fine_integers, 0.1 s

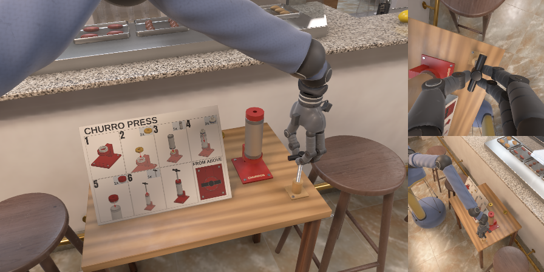R 253 -1168 156, 0 1 -100, -99 -11 0, 13, tips 0 -20 176, 15 20 178, -15 12 178. Base. Camera -351 -673 758, 78 -25 -57, -34 -94 -5
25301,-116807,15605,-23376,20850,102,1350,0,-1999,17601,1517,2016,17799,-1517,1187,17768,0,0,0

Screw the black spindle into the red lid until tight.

25360,-116863,17389,-23379,20847,103,0,0,-1099,17301,1517,1216,17599,-1517,486,17568,6,-11,0
